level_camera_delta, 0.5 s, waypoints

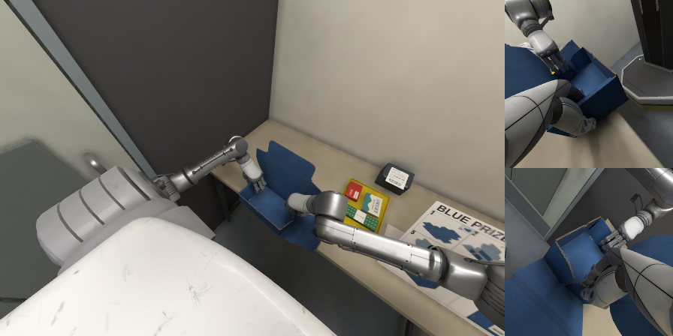R 183 663 312, 22 96 14, -81 10 58, 0, tips 17 40 134, 24 54 135, 7 54 134, -12 53 130. L -2 693 465, 4 100 4, -71 0 70, 21, tips 18 -47 133, 25 -84 135, 6 -84 135, -11 -83 131. Base. Head 39 50. Camera 1506, 0 77 64, 100 0 0

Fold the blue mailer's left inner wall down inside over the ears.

R501502500499500500500t506526489i497483491m499495498r500499500 L500500500500499500479t502475487i499517497m500508498r500506500 B500500500
